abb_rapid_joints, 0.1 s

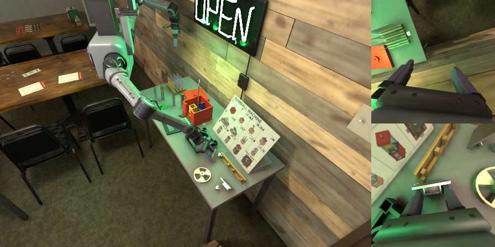R joints 77 58 -120 80 -19 -30 -48, 600 -501 755, 59 -28 -75, -43 -90 0, 52. L joints -12 122 4 107 -71 27 117, 395 506 1053, 0 0 -100, 0 100 0, 94. Torso joints 387. Base. Camera 398 -1336 1854, 3 72 -70, 100 -5 0
T_ROB_R: MoveAbsJ [77.3,57.6,-120.4,80.0,-19.0,-30.3,-48.1], vmax, fine, tool0;
T_ROB_R: g_MoveTo 52.1;
T_ROB_L: MoveAbsJ [-12.2,122.2,4.3,107.3,-70.5,26.9,116.8], vmax, fine, tool0;
T_ROB_L: g_MoveTo 94.0;
Set_torso [386.6];
Set_base [0.0,0.0,0.0];

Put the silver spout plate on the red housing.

T_ROB_R: MoveAbsJ [77.3,57.6,-120.3,80.1,-19.1,-30.3,-48.1], vmax, fine, tool0;
T_ROB_R: g_MoveTo 12.1;
Set_base [-0.1,0.0,0.0];
